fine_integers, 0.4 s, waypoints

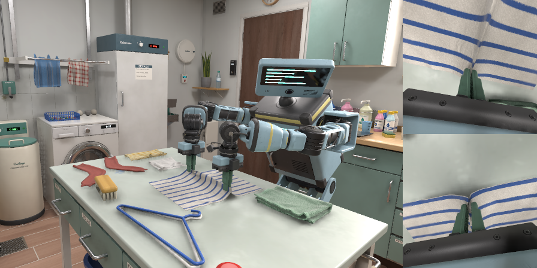R 643 -116 900, 1 0 -100, -100 8 -1, 8. L 665 129 900, 1 1 -100, -100 9 0, 2. Base. Camera 1402 835 1300, -64 -74 -20, -76 65 3
64287,-11637,89979,-21269,23068,-124,818,66526,12912,89952,-21121,23072,114,222,0,0,0

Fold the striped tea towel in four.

64450,-11743,93332,-21082,22870,-477,850,66684,12817,93346,-20935,22856,-180,302,-1,-1,0
